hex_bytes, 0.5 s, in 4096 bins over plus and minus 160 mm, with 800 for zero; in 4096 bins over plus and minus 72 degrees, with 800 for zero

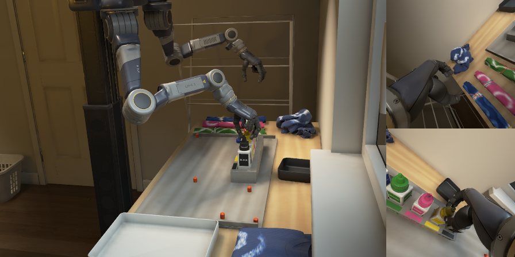R 167 526 1471, 0 100 1, 98 1 -20, 22, tips 15 29 124, 24 66 125, 7 66 125, -10 42 56, -22 42 51. L 267 447 2051, 0 100 0, -89 0 47, 60, tips 15 -9 124, 24 -84 125, 7 -84 125, -10 -40 66, -22 -39 60. Base. Camera 674, -2 32 95, 100 5 0

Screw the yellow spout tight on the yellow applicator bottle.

7FD7F78047F8807C8AEDB80D8068018008008007F48017F98008008008008008007F78018058008008005FE800800800800800800800800800800800800800800800800800800
